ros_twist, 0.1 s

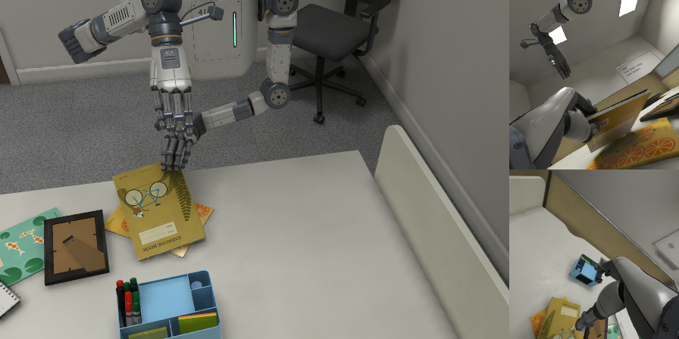R 515 -127 1143, 0 0 -100, 100 0 0, 96, tips 15 -12 123, 21 106 124, 4 106 125, -13 107 122, -28 104 102. L 353 -182 846, 86 -34 -39, -36 14 -92, 3, tips 15 -36 124, 21 -55 126, 5 -53 124, -12 -51 121, -28 -52 109. Camera 1342 -150 1760, -71 15 -69, 19 98 1

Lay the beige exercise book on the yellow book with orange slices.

right_twist: {linear: {x: 0.000, y: 0.000, z: 0.000}, angular: {x: 0.00, y: 0.00, z: 0.00}}
right_gripper: {position: 0.096}
right_thumb: {thumb_x: 0.000, thumb_y: 0.000, thumb_z: 0.000}
right_index: {index_x: 0.000, index_y: 0.000, index_z: 0.000}
right_middle: {middle_x: 0.000, middle_y: 0.000, middle_z: 0.000}
right_ring: {ring_x: 0.000, ring_y: 0.000, ring_z: 0.000}
right_little: {little_x: 0.000, little_y: 0.000, little_z: 0.000}
left_twist: {linear: {x: -0.011, y: -0.020, z: -0.079}, angular: {x: 0.25, y: 0.61, z: 0.00}}
left_gripper: {position: 0.007}
left_thumb: {thumb_x: -0.001, thumb_y: 0.020, thumb_z: 0.002}
left_index: {index_x: 0.000, index_y: -0.029, index_z: 0.000}
left_middle: {middle_x: -0.001, middle_y: -0.030, middle_z: -0.001}
left_ring: {ring_x: -0.003, ring_y: -0.022, ring_z: -0.001}
left_little: {little_x: 0.000, little_y: -0.030, little_z: 0.000}
